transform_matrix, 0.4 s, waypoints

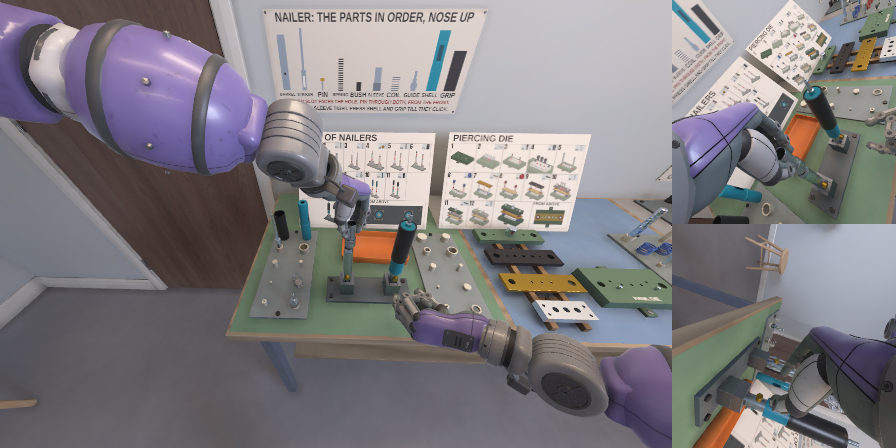R 434 -89 885, 87 37 -34, -39 92 0, 18, tips 15 24 124, 15 70 126, 6 44 74, -10 40 66. L 492 42 997, -1 0 -100, -87 50 1, 11, tips 16 -35 124, 24 -61 125, 7 -60 125, -10 -43 55. Base. Head 10 42. Camera 176 15 1296, 73 13 -67, 17 -99 0
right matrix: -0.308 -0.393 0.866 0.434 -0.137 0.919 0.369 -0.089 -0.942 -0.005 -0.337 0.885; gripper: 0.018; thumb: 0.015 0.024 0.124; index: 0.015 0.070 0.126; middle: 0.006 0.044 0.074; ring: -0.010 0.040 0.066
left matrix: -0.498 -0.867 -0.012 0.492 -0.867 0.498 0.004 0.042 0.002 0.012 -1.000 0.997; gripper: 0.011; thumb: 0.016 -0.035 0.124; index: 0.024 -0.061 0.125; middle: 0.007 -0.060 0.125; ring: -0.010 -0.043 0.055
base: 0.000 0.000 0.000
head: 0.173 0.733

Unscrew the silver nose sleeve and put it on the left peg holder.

right matrix: -0.308 -0.393 0.866 0.434 -0.136 0.919 0.369 -0.089 -0.941 -0.004 -0.337 0.885; index: 0.015 0.069 0.126
left matrix: -0.583 -0.812 -0.008 0.492 -0.812 0.583 -0.004 0.042 0.008 0.004 -1.000 0.998; gripper: 0.000; thumb: 0.017 -0.046 0.121; index: 0.022 -0.054 0.123; middle: 0.006 -0.055 0.123; ring: -0.010 -0.043 0.056
